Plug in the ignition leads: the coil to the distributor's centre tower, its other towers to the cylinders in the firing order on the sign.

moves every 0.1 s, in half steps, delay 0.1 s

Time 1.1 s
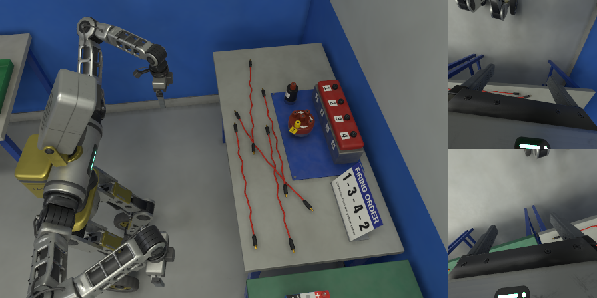C557 R453775322500600500504500600110e392732285 L440776492500600500504500600110e376720526

hold
B500500502
B500500508
B500500517
B500500526
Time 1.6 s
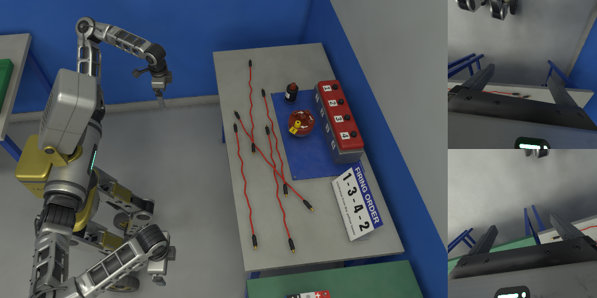C557 R455775324500600500502500600110e395732286 L438776494500600500502500600110e374720526

B500500534
R502500502 L498500502 B500500541
B500500549
B500500555
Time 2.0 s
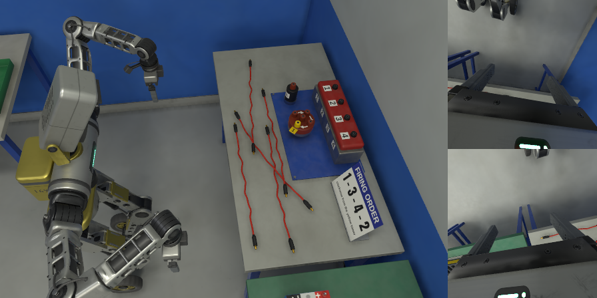C557 R465775336500600500490500599110e410732291 L427776503500600500489500599110e358721527

B500500561
B500500567
B500500572
R500500502 B500500575
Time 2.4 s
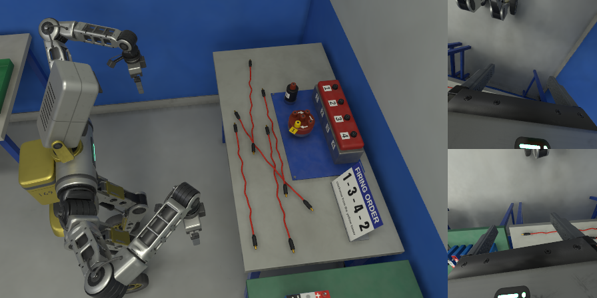C557 R477775359500600500470500595110e432732303 L406776514500600500470500595110e334721524

B500500578
L498500500 B500500580
B500500581
B500500581
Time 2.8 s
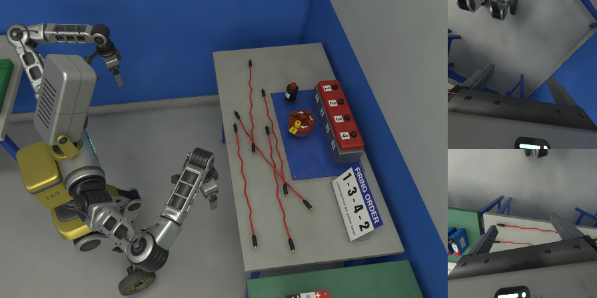C557 R485775388500600500448500585110e455731324 L379776522500600500447500585110e307721514

B500500581
B500500580
B500500577
B500500574
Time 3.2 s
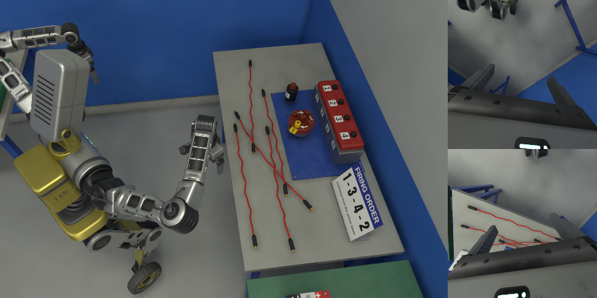C557 R486775419500600500429500570110e472731349 L350776523500600500428500570110e282721498

B500500570
B500500565
B500500559
R500500498 L502500500 B500500553
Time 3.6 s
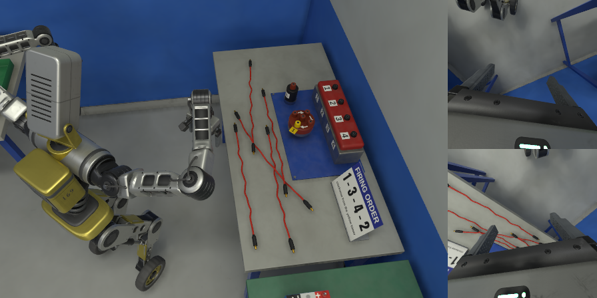C557 R481775444500600500416500554110e482731373 L327776519500600500416500554110e266721480

B500500546
B500500539
B500500531
B500500523
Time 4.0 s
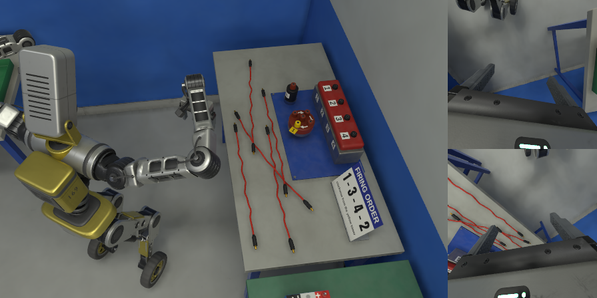C557 R475775458500600500410500544110e485732388 L314776514500600500410500543110e257721468

R502500498 B500500514
L502500502
B503500497
B509500488
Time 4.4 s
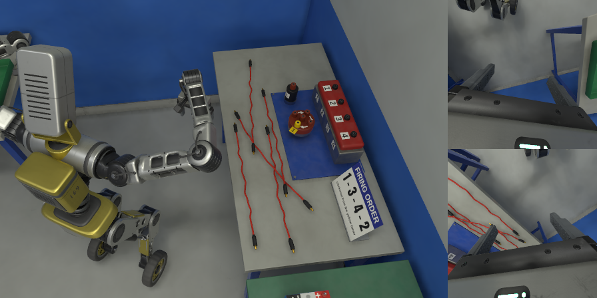C557 R474775461500600500409500542110e486732391 L312776513500600500409500541110e257720467

B517500478
B525499469
R502502500 L502500502 B531499460
B537498452
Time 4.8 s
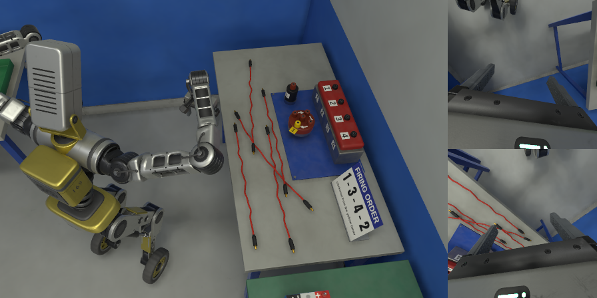C557 R483775459500600500413500550110e488732388 L326776526500600500413500549110e267720485

L502500500 B543498445
R502500500 B548497439
B552497433
L502500500 B555496428
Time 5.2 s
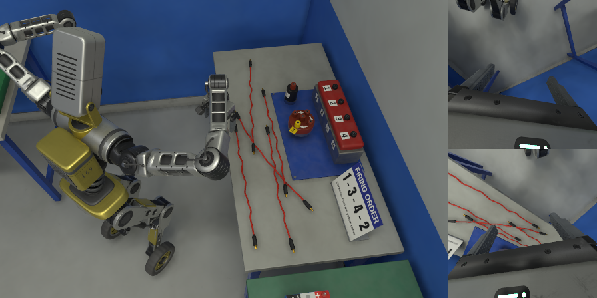C557 R501775453500600500424500565110e493732383 L359776548500600500424500564110e293720518

B558496424
L502500500 B560496422
L502500500 B562496420
R500500498 B562495419
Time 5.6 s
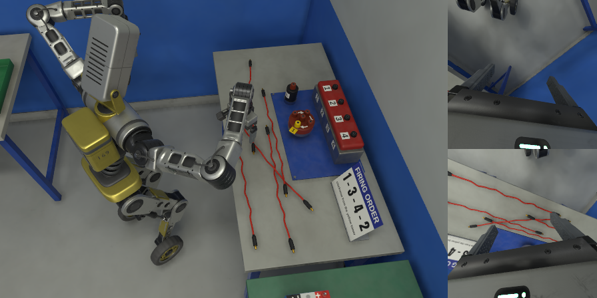C557 R521775442500600500441500581110e497732375 L406776568500600500441500581110e335720554

B561495420
B560495422
B558496425
B555497429
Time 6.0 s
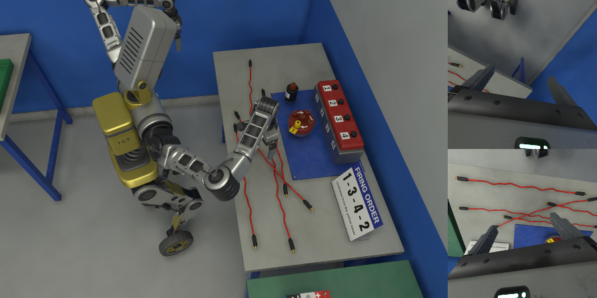C557 R539775425500600500462500593110e499732366 L457776575500600500462500592110e385720578

R500500500 B551497434
B546497440
B541498447
B535499455
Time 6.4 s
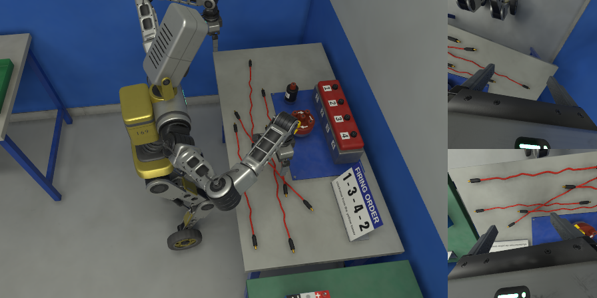C557 R550775409500600500480500598110e499732359 L497776572500600500480500598110e426720589

B529499463
R498500502 B522499471
L496498500 B515499480
B507500489
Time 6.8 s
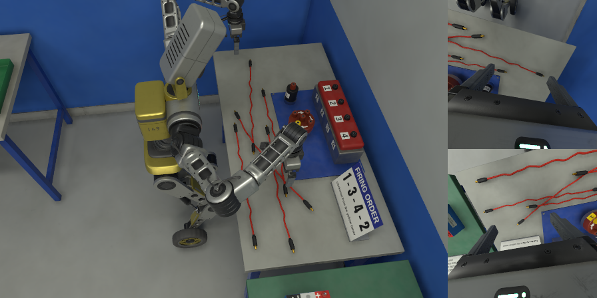C557 R554775401500600500489500599110e499732355 L516776567500600500489500599110e448720591

R500498502 L496500502
hold
hold
hold
